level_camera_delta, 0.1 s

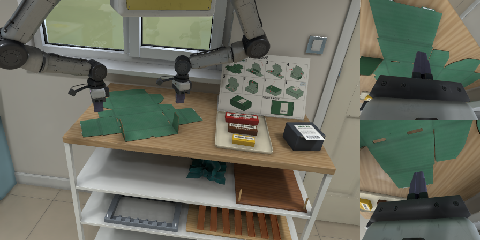R 35 591 1274, -1 100 0, -35 0 94, 0. L -314 591 1141, 1 100 0, -35 0 94, 0. Base. Camera 659, 3 48 88, 100 -6 0

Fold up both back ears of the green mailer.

R497519552500500498500 L468519541500500501500
